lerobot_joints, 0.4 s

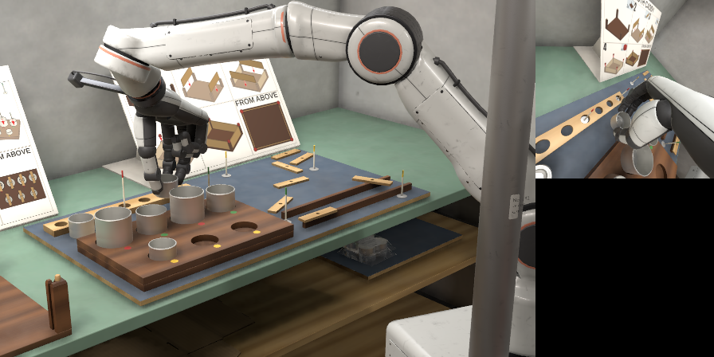R joints -54 36 64 -70 104 69, 555 451 882, 0 0 -100, 73 -68 0, 36, tips 22 37 177, 33 95 177, 9 95 178, -14 57 89, -30 56 80. Torso joints 322. Base. Camera -908 773 1413, 89 -32 -34, -34 -94 -1
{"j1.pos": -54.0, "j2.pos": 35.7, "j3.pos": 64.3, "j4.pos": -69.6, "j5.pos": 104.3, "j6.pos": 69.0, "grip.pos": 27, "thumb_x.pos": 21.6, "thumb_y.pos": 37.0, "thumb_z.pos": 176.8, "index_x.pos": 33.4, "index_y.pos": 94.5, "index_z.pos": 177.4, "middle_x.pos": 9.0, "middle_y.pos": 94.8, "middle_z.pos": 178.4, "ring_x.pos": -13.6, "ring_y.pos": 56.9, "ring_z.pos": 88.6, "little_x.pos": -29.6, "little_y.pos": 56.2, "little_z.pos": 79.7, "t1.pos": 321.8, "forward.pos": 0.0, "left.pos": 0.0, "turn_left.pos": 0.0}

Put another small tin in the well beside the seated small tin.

{"j1.pos": -56.2, "j2.pos": 27.5, "j3.pos": 68.6, "j4.pos": -70.1, "j5.pos": 104.6, "j6.pos": 62.9, "grip.pos": 16, "thumb_x.pos": 22.6, "thumb_y.pos": 47.4, "thumb_z.pos": 174.7, "index_x.pos": 33.4, "index_y.pos": 90.9, "index_z.pos": 177.2, "middle_x.pos": 9.0, "middle_y.pos": 87.7, "middle_z.pos": 176.3, "ring_x.pos": -14.5, "ring_y.pos": 57.9, "ring_z.pos": 82.0, "little_x.pos": -29.5, "little_y.pos": 57.6, "little_z.pos": 74.5, "t1.pos": 321.7, "forward.pos": 0.0, "left.pos": 0.0, "turn_left.pos": 0.0}
